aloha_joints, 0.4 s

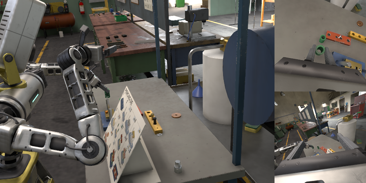R joints 71 11 -33 125 -122 69 30, 362 86 476, 38 92 -7, 92 -38 -4, 110. L joints 96 123 -105 114 -107 41 14, 321 583 120, 64 20 -74, 29 -96 0, 29. Torso joints 431. Base. Camera 464 -978 703, 2 93 -37, 99 -6 -9
[1.676, 2.143, -1.829, 1.991, -1.864, 0.713, 0.245, 0.26, 1.248, 0.189, -0.584, 2.190, -2.137, 1.202, 0.528, 1.00, 0.431, 0.000, 0.000, 0.000]

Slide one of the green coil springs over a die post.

[1.683, 2.174, -1.689, 2.259, -1.869, 0.882, 0.348, 0.00, 1.242, 0.191, -0.586, 2.195, -2.141, 1.200, 0.528, 1.00, 0.434, 0.000, 0.000, 0.000]
